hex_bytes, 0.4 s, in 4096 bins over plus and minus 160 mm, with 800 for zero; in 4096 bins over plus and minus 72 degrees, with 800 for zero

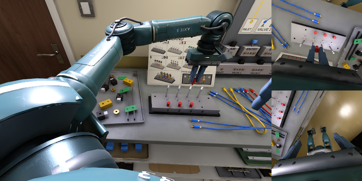R 264 149 101, 0 100 0, 70 0 -72, 110. L 251 275 406, -1 100 -1, -100 -1 4, 14. Base. Head 46 40. Camera 1355, 0 64 77, 100 0 0

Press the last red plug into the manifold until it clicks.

80080080080080080000096A51887E7FE7FD815FF7800800800800800
